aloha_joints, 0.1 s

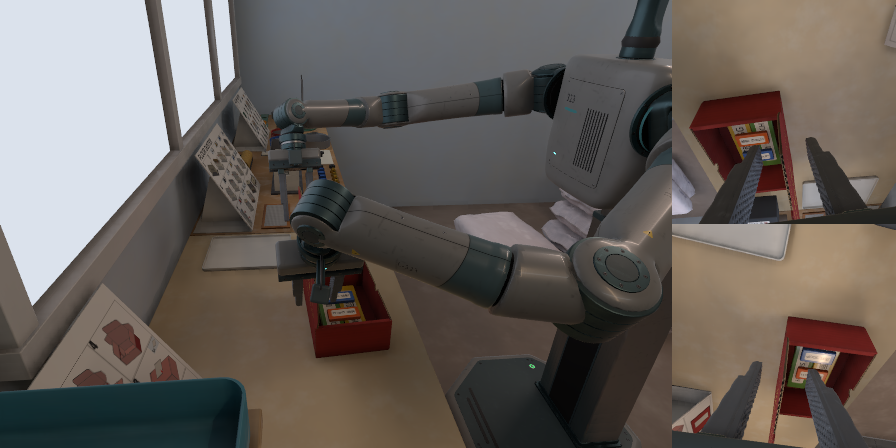R joints 77 23 -71 60 99 -81 -62, 757 -85 195, -5 49 -87, -100 -9 1, 50. L joints 67 38 -55 71 93 -88 -58, 729 248 193, 2 -50 -87, 100 8 -2, 50. Torso joints 726. Base. Camera 753 860 644, -8 -89 -45, -100 9 1
[1.176, 0.671, -0.963, 1.231, 1.617, -1.529, -1.020, 0.39, 1.345, 0.393, -1.240, 1.039, 1.724, -1.421, -1.074, 0.39, 0.726, 0.000, 0.000, 0.000]

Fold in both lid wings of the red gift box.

[1.176, 0.670, -0.963, 1.229, 1.618, -1.529, -1.021, 0.08, 1.346, 0.392, -1.242, 1.035, 1.726, -1.422, -1.076, 0.08, 0.726, 0.000, 0.000, 0.000]
